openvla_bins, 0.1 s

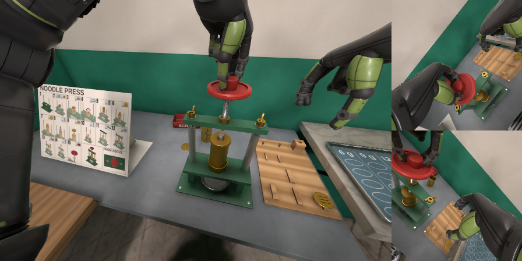R 233 -40 255, -1 79 61, -4 -61 79, 67, tips 16 6 125, 23 87 126, 7 88 126, -10 40 66, -22 39 59. L 64 -98 267, 0 79 62, -55 52 -66, 22, tips 14 -30 124, 23 -68 124, 5 -64 125, -10 -43 56, -22 -42 51. Base. Head 10 38. Camera 1207, 0 -79 -62

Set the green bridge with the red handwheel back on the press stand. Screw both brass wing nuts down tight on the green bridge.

128 128 128 128 128 128 177 128 128 128 128 128 128 128 128 128 128 128 128 128 128 128 128 129 127 128 130 130 19 129 128 128 128 128 128 128 128 128 128 128 128 128 128 128 128 128 128 128 128
